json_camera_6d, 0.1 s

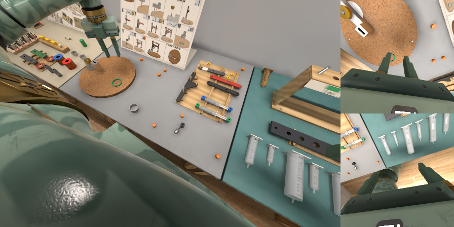R 307 89 158, 0 46 89, 82 50 -26, 110. L -249 -261 492, 0 54 84, 99 -14 9, 34. Base. Head 34 63. Camera 437, 0 -45 -89
{"right": {"position": [0.307, 0.089, 0.158], "rotation": [0.565, -0.734, 0.376, 0.825, 0.503, -0.257], "gripper": 0.110}, "left": {"position": [-0.249, -0.261, 0.492], "rotation": [-0.165, -0.830, 0.533, 0.986, -0.141, 0.086], "gripper": 0.034}, "base": [0.000, 0.000, 0.000], "head": [0.601, 1.100]}

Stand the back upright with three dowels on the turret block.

{"right": {"position": [0.306, 0.088, 0.158], "rotation": [0.565, -0.735, 0.376, 0.825, 0.503, -0.258], "gripper": 0.110}, "left": {"position": [-0.250, -0.261, 0.493], "rotation": [-0.164, -0.830, 0.533, 0.986, -0.141, 0.084], "gripper": 0.034}, "base": [0.001, -0.032, -0.045], "head": [0.599, 1.099]}
